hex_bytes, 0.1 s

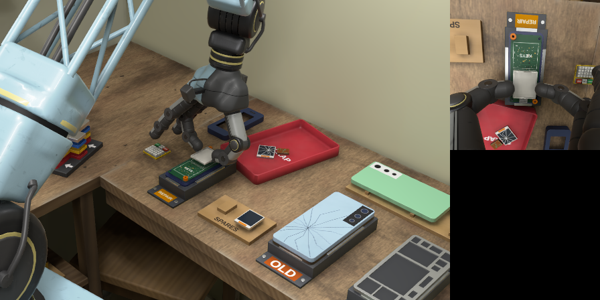R -20 760 1187, -18 97 -15, -72 -3 69, 30, tips 0 -28 158, 30 110 168, 0 25 160, -30 110 168. Camera 806, 1 53 85, 100 -2 0

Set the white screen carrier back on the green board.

7FA800819800800800E6F800800800800800800800800800800800800
